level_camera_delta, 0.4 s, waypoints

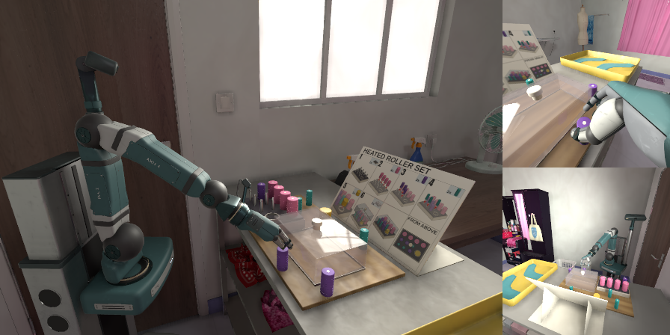R 75 450 672, 50 77 40, 62 1 -78, 26, tips 15 19 124, 15 75 125, 7 44 74. Base. Camera 550, -1 32 95, 100 2 0

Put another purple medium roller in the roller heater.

R500501495500501500501t500500500m500500500
